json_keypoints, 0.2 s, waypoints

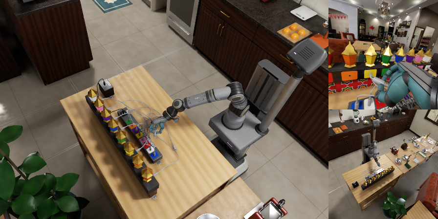R 608 -133 175, 48 41 -78, 77 -63 14, 3, tips 15 27 90, 16 48 91, 5 38 53. Base. Camera 1063 494 1444, -38 -47 -80, -82 57 5
{"arm": {"points": [550.5, -182.7, 267.9, 598.6, -126.2, 172.9, 616.4, -140.6, 176.2], "thumb": [14.6, 27.3, 89.8], "index": [15.7, 48.4, 91.2], "middle": [5.5, 37.7, 52.9]}, "base": [0.0, 0.0, 0.000]}

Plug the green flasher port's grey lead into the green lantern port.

{"arm": {"points": [553.1, -188.1, 267.8, 615.6, -146.5, 173.6, 628.1, -161.6, 177.4], "thumb": [15.4, 31.1, 88.4], "index": [16.4, 44.3, 89.0], "middle": [5.5, 37.7, 52.8]}, "base": [0.0, 0.1, 0.000]}
